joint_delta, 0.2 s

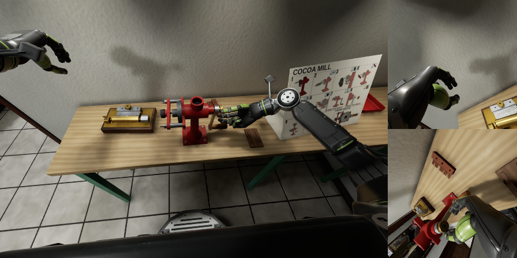R joints 33 52 -37 95 106 -65 98, 476 -152 141, -2 100 1, 26 2 -97, 47, tips 10 14 124, 24 76 125, 6 76 125, -10 40 66, -21 39 59. L joints 45 60 -15 119 46 -76 34, 533 332 342, 46 0 -89, -89 -1 -46, 20, tips 15 -29 124, 24 -64 125, 6 -64 125, -10 -40 66, -21 -39 60. Torso joints 426. Base. Head -5 54. Camera 95 -6 586, 58 -5 -81, -9 -100 0

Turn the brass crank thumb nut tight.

R508497499496497497507498t505502500i500500500m500499500r500500500l500500500 L500500500500500500500501t500500500m500500500r500500500l499500500 B500500500 E500500
